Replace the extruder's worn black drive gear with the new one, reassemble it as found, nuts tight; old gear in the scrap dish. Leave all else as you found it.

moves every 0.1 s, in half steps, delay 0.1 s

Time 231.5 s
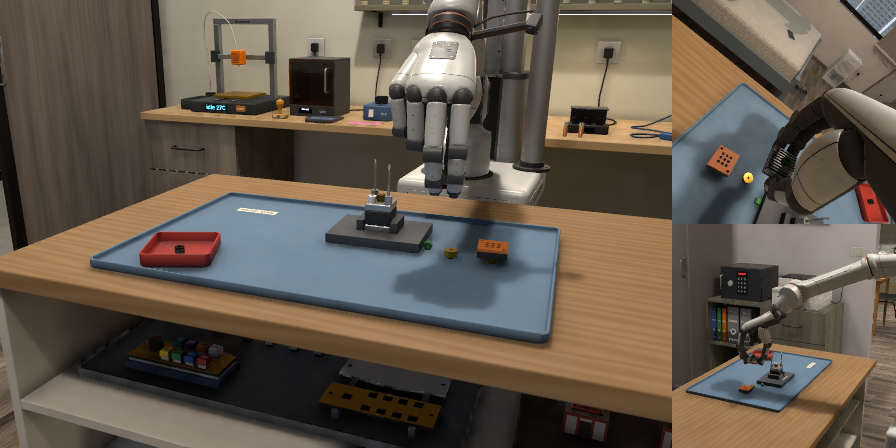C518 R536546456499600497470497405034t522538676i533593678m508593677r486560580l469559572e565456587

R436452561500502498500
R429482568
R429502570
R445516554
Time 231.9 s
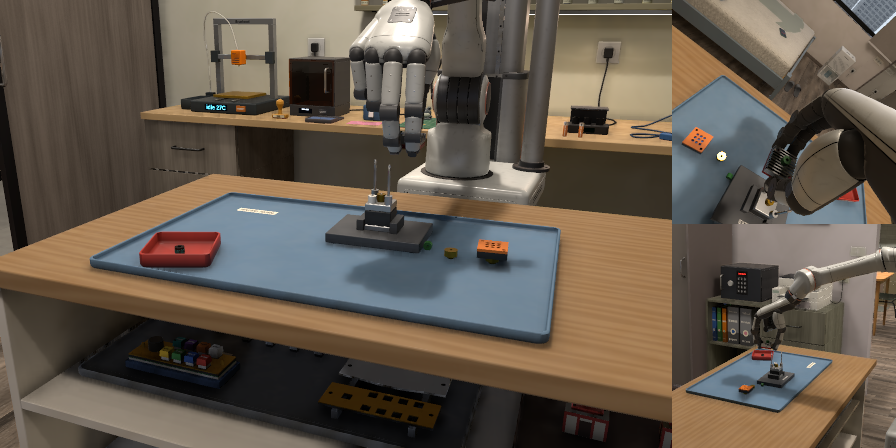C518 R522538469500600496469497405034t522538676i533593678m508593677r486560580l469559572e565453598

R469528531
R487526513
R496514504502502502500
hold
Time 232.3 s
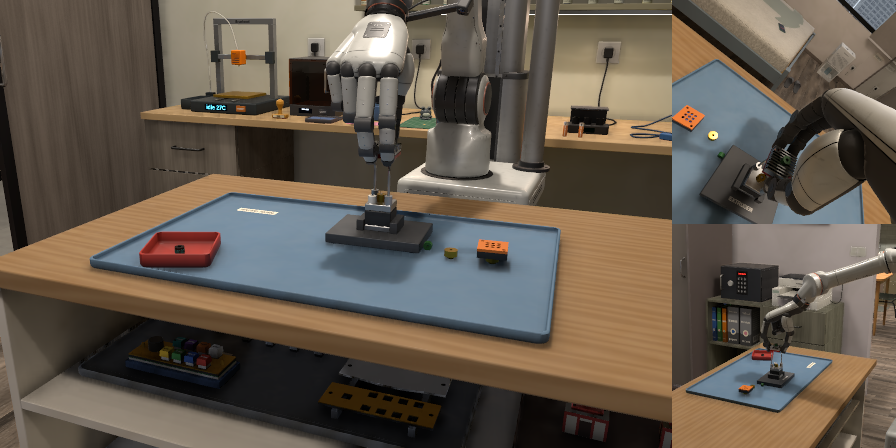C518 R516543475500600497468497405034t522538676i533593678m508593677r486560580l469559572e565452601

hold
hold
R498500502
R498504502500502500500
R498506502
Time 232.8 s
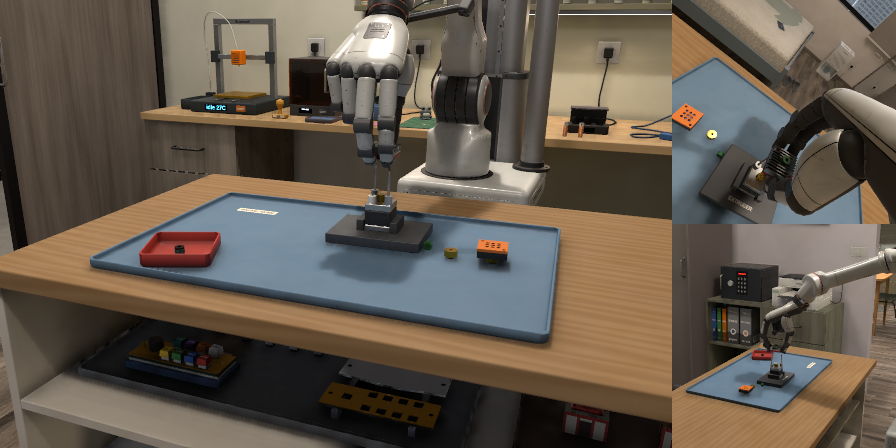C518 R516543475499600497468497405034t522538676i533593678m508593677r486560580l469559572e565452601

R498506502
R498504502
R500502502
R500502502
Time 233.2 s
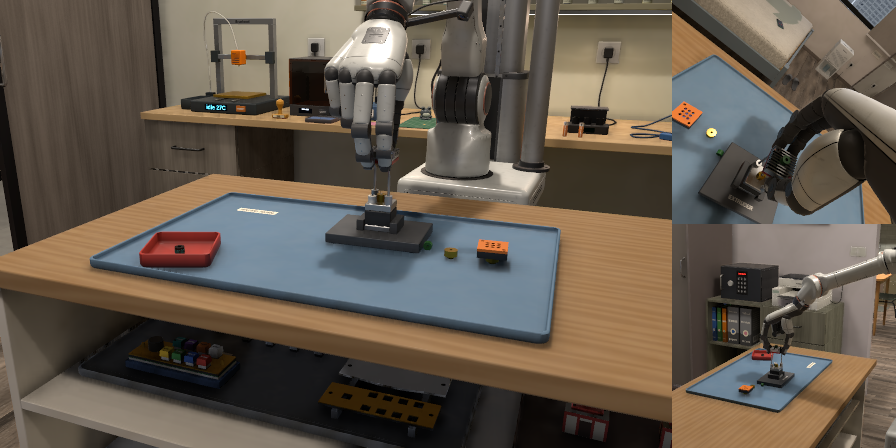C518 R516545475499600498467498406034t522538676i533593678m508593677r486560580l469559572e564452600

hold
R500500502
R500502502t500515497r500501499
R500502502
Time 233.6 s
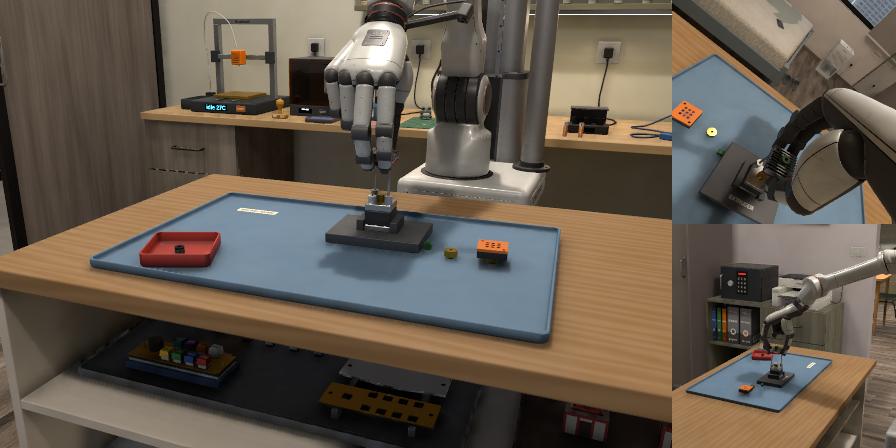C518 R516546475499600498467497406034t522538676i533593678m508593677r486560580l469559572e564452600

R500502502
hold
R500500502
R500502502
